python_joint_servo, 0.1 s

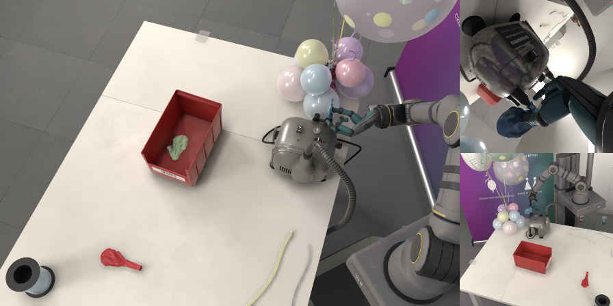R joints 132 54 9 94 -110 -93 -58, 16 -443 159, 57 -82 0, 82 57 0, 18, tips 12 19 104, 13 61 105, 5 37 62. Torso joints 531. Camera 516 20 1184, -17 -42 -89, -90 43 -3
arm.servo_j([2.298, 0.948, 0.161, 1.647, -1.913, -1.626, -1.006])
arm.gripper.move(0.018)
arm.move_thumb(0.012, 0.019, 0.104)
arm.move_index(0.013, 0.061, 0.105)
arm.move_middle(0.005, 0.037, 0.062)
torso.move(0.531)

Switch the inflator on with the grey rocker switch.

arm.servo_j([2.324, 0.882, 0.128, 1.705, -1.946, -1.650, -0.990])
arm.move_thumb(0.013, 0.019, 0.104)
arm.move_index(0.013, 0.061, 0.106)
arm.move_middle(0.005, 0.037, 0.061)
